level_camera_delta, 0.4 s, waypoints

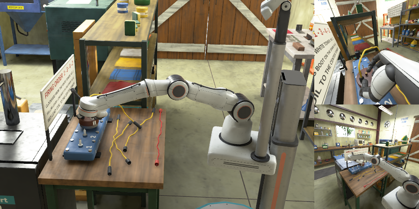R -365 848 1670, -54 70 47, 62 -6 78, 16, tips 25 40 155, 25 92 157, 9 61 103, -15 58 90, -31 57 80. Base. Camera 1007, 1 43 90, 100 -2 0

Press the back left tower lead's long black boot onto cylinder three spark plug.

R632483540478475455499t500500500i500500500m500500502r500499504l502499504 B500500500
